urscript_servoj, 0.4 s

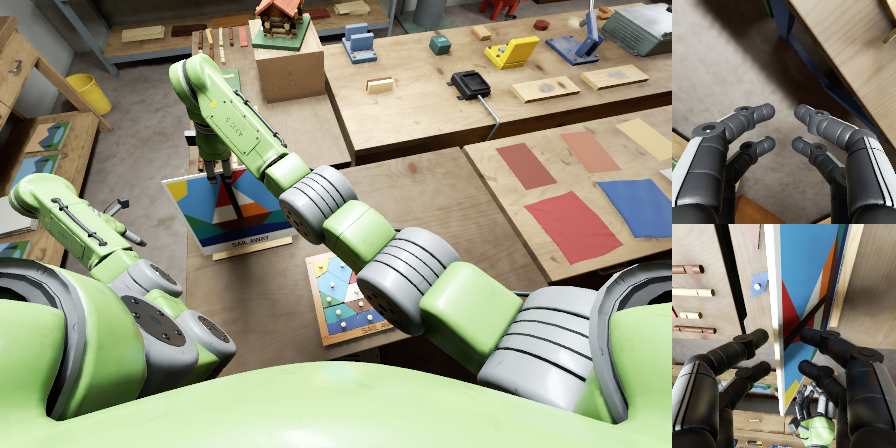R joints -45 62 10 35 150 117 -8, 532 309 264, 3 26 -97, -96 -26 -10, 28, tips 18 -22 146, 18 22 146, -18 22 146, -18 -22 146. L joints 53 7 55 40 46 -129 54, 382 591 110, 0 0 -100, -49 -87 0, 17, tips 18 17 146, 18 -16 146, -18 -16 146, -18 16 146. Torso joints 819. Base. Head 0 62. Camera 98 5 786, 47 0 -88, 0 -100 0
servoj([-0.7825, 1.0864, 0.1774, 0.6151, 2.6154, 2.0493, -0.1475]) # right
rq_move(199) # right
set_thumb([0.018, -0.022, 0.146]) # right
set_index([0.018, 0.022, 0.146]) # right
set_middle([-0.018, 0.022, 0.146]) # right
set_ring([-0.018, -0.022, 0.146]) # right
servoj([0.9173, 0.1234, 0.9630, 0.7061, 0.8047, -2.2430, 0.9446]) # left
rq_move(220) # left
set_thumb([0.018, 0.017, 0.146]) # left
set_index([0.018, -0.016, 0.146]) # left
set_middle([-0.018, -0.016, 0.146]) # left
set_ring([-0.018, 0.016, 0.146]) # left
set_torso([0.819])
set_base([0.000, 0.000, 0.0000])
set_head([0.0046, 1.0815])

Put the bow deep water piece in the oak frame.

servoj([-0.7827, 1.0689, 0.1506, 0.6230, 2.6461, 1.9921, -0.1223]) # right
rq_move(216) # right
set_thumb([0.018, -0.017, 0.145]) # right
set_index([0.018, 0.016, 0.144]) # right
set_middle([-0.018, 0.015, 0.144]) # right
set_ring([-0.018, -0.016, 0.145]) # right
servoj([0.9175, 0.1226, 0.9637, 0.7064, 0.8051, -2.2434, 0.9447]) # left
set_base([0.000, 0.000, 0.0001])
set_head([0.0068, 1.0787])
